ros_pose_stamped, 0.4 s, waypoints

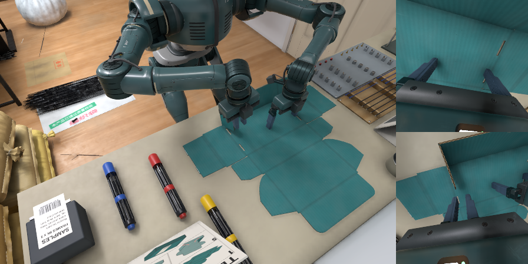R 467 -104 88, 0 18 -98, -1 98 18, 18. L 486 82 15, 1 0 -100, 0 100 0, 110. Base. Camera 819 -449 666, -53 29 -80, 50 87 -1
right_pose: {position: {x: 0.4670, y: -0.1038, z: 0.0877}, orientation: {x: -0.003, y: 0.996, z: 0.093, w: 0.002}}
right_gripper: {position: 0.0179}
left_pose: {position: {x: 0.4859, y: 0.0818, z: 0.0148}, orientation: {x: -0.001, y: 1.000, z: 0.001, w: 0.006}}
left_gripper: {position: 0.1095}
base: {forward: 0.0000, left: 0.0000, turn_left: 0.000}

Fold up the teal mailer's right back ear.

right_pose: {position: {x: 0.5369, y: -0.1476, z: 0.0895}, orientation: {x: -0.003, y: 0.998, z: 0.057, w: 0.002}}
right_gripper: {position: 0.0465}
left_pose: {position: {x: 0.4793, y: 0.0834, z: -0.0051}, orientation: {x: 0.012, y: 1.000, z: 0.014, w: -0.008}}
left_gripper: {position: 0.1100}
base: {forward: 0.0000, left: -0.0001, turn_left: 0.000}
